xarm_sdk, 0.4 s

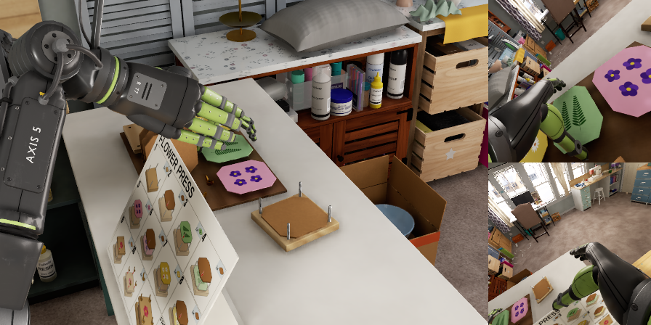R 412 -239 479, 38 68 -63, 82 -56 -11, 96, tips 15 -12 123, 21 106 124, 4 106 125, -13 107 122, -28 104 102. L 526 384 33, 1 2 -100, -98 -19 -2, 96, tips 15 27 114, 21 -121 115, 4 -121 116, -13 -122 113, -28 -116 93. Base. Camera 357 -999 870, 13 83 -54, 98 -17 -4
right.set_servo_cartesian([412.1, -239.5, 478.9, -170.3, -50.3, 48.4])
right.set_gripper_position(850)
right.move_thumb(14.9, -12.0, 123.1)
right.move_index(21.1, 105.6, 124.2)
right.move_middle(3.9, 106.3, 125.3)
right.move_ring(-12.5, 106.7, 121.6)
right.move_little(-28.1, 104.4, 102.2)
left.set_servo_cartesian([526.2, 384.3, 32.6, -179.1, 0.8, -78.9])
left.set_gripper_position(850)
left.move_thumb(14.7, 27.3, 114.5)
left.move_index(20.9, -121.2, 115.0)
left.move_middle(4.5, -121.1, 116.4)
left.move_ring(-12.6, -121.6, 112.5)
left.move_little(-27.9, -116.0, 93.3)
base.move(0.0, 0.0, 0.0)

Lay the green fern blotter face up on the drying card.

right.set_servo_cartesian([411.9, -239.5, 479.0, -170.3, -50.3, 48.4])
left.set_servo_cartesian([526.6, 384.8, 14.9, -179.0, 0.9, -79.0])
left.move_thumb(14.6, 26.9, 114.1)
left.move_index(21.3, -120.8, 114.8)
left.move_ring(-12.5, -121.6, 112.6)
left.move_little(-28.6, -117.6, 91.5)
base.move(-0.2, -0.1, 0.0)
